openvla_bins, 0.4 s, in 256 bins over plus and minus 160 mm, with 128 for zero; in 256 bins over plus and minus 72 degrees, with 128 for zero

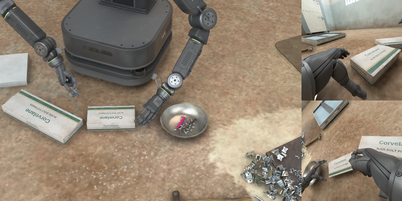R -289 -72 1920, 89 30 33, -27 95 -11, 0, tips 27 66 80, 25 93 102, 5 34 54, -8 32 49, -18 32 46. L -46 57 1976, -65 54 54, 25 -51 82, 81, tips 13 22 96, 17 -99 98, 3 -101 98, -11 -102 96, -24 -98 78. Camera 1482, 1 -71 -71

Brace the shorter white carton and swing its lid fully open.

129 152 164 130 141 121 0 128 128 128 128 128 128 128 128 128 128 128 128 128 128 128 113 135 135 141 116 119 255 128 128 128 128 127 127 128 128 129 128 128 128 128 128 128
